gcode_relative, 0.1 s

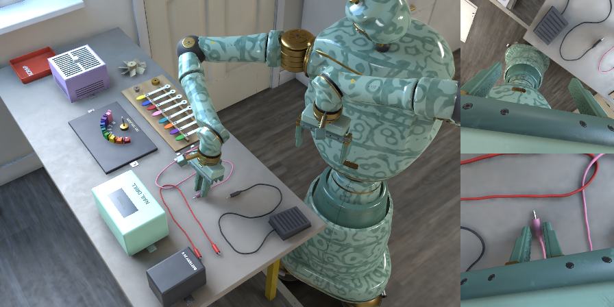R 455 -348 23, 23 -9 -97, -33 -94 1, 21. L 347 -37 266, 0 0 -100, 0 -100 0, 110. Base. Camera 1240 245 1188, -59 -37 -72, -52 85 0

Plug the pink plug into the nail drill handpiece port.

T1 G91 G1 X0.1 Y-0.9 Z-1.0
